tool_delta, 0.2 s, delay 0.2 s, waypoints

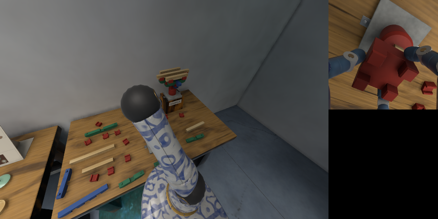R -49 652 449, -1 100 0, -92 -1 -39, 61, tips 0 -35 146, 35 19 146, -35 20 147. Base. Head -24 45. Camera 803, 0 70 71, 100 0 0

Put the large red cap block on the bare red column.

R503519516500501497485t500500499i490498498m510498498 B500500500
